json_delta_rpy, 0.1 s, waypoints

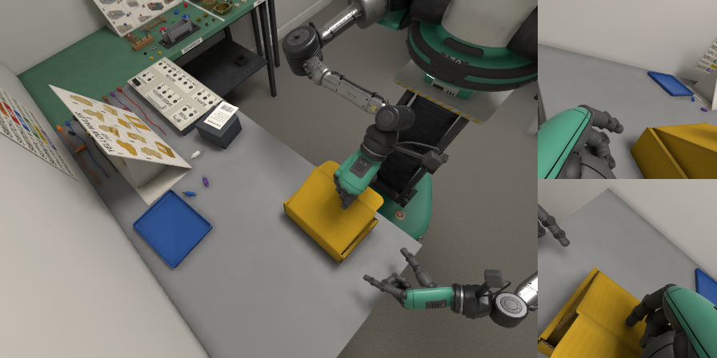R 475 25 939, -7 0 -100, 100 -1 -7, 39, tips 15 10 124, 15 84 126, 6 43 74, -10 40 66, -21 39 60. L 541 184 875, -19 -88 -44, -98 21 -1, 72, tips 15 12 123, 15 -105 123, 6 -43 74, -10 -40 66, -21 -39 60. Base. Camera 775 129 1559, -26 -42 -87, -72 68 -12

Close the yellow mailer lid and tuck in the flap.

{"right": {"position": {"x": -0.1, "y": 0.0, "z": 0.1}, "grip": 0.40, "thumb": {"thumb_x": -0.4, "thumb_y": 0.3, "thumb_z": 0.1}, "index": {"index_x": 0.0, "index_y": 0.2, "index_z": 0.0}, "middle": {"middle_x": 0.0, "middle_y": 0.1, "middle_z": -0.8}, "ring": {"ring_x": -0.1, "ring_y": 0.0, "ring_z": -0.8}, "little": {"little_x": 0.3, "little_y": -0.1, "little_z": 0.1}}, "left": {"position": {"x": 4.7, "y": -1.1, "z": -0.6}, "rotation": {"roll": 0.6, "pitch": 0.2, "yaw": -1.2}, "thumb": {"thumb_x": 0.0, "thumb_y": 0.1, "thumb_z": 0.0}, "middle": {"middle_x": -0.3, "middle_y": 0.0, "middle_z": -0.8}, "ring": {"ring_x": -0.1, "ring_y": 0.2, "ring_z": -0.9}, "little": {"little_x": 0.3, "little_y": 0.0, "little_z": 0.2}}, "base": {"forward": 0.1, "left": 0.4, "turn_left": -0.1}}
